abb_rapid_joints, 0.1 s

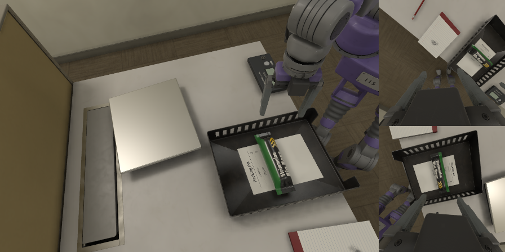R joints 15 4 109 6 79 -43, 409 -279 945, 8 5 -100, 45 -89 0, 80. L joints -20 21 89 -3 83 20, 495 -5 1015, 0 0 -100, 0 -100 0, 80. Torso joints 287. Camera 759 -262 1428, -36 -34 -87, -55 83 -10
T_ROB_R: MoveAbsJ [15.4,4.5,108.8,5.9,78.5,-43.1], vmax, fine, tool0;
T_ROB_R: g_MoveTo 80.0;
T_ROB_L: MoveAbsJ [-19.7,20.7,89.2,-2.7,82.6,19.9], vmax, fine, tool0;
T_ROB_L: g_MoveTo 80.0;
Set_torso [286.5];

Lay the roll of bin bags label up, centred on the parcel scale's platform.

T_ROB_R: MoveAbsJ [12.9,10.4,115.1,7.7,77.3,-49.0], vmax, fine, tool0;
